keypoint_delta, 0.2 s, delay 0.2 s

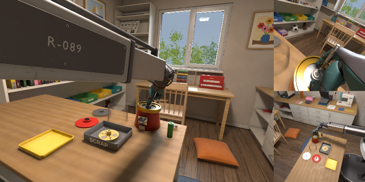R 75 248 741, -28 96 6, 18 -1 98, 44, tips 15 18 122, 24 77 123, 6 77 123, -8 30 71, -18 31 63. Base. Camera 380, 1 24 97, 100 -4 0

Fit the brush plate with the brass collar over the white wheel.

R545486485496501514508501502t500500500i500500500m500501500r500501507l500502507 B500500500
